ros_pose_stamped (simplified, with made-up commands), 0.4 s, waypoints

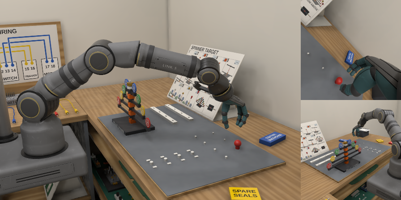R 623 -252 99, -1 0 -100, 100 -2 -1, 34, tips 13 16 104, 20 62 105, 5 62 105. Base. Camera -5 -1045 487, 38 88 -29, 91 -41 -4
pose: {position: {x: 0.6229, y: -0.2517, z: 0.0986}, orientation: {x: -0.713, y: -0.701, z: 0.001, w: 0.004}}
gripper: {position: 0.0338}
thumb: {thumb_x: 0.0131, thumb_y: 0.0159, thumb_z: 0.1041}
index: {index_x: 0.0198, index_y: 0.0624, index_z: 0.1054}
middle: {middle_x: 0.0053, middle_y: 0.0622, middle_z: 0.1054}
base: {forward: 0.0000, left: 0.0000, turn_left: 0.000}

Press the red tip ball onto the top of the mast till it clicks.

pose: {position: {x: 0.6354, y: -0.2734, z: 0.0786}, orientation: {x: -0.712, y: -0.702, z: 0.000, w: 0.001}}
gripper: {position: 0.0337}
thumb: {thumb_x: 0.0132, thumb_y: 0.0161, thumb_z: 0.1038}
index: {index_x: 0.0190, index_y: 0.0626, index_z: 0.1051}
base: {forward: 0.0001, left: 0.0003, turn_left: -0.001}
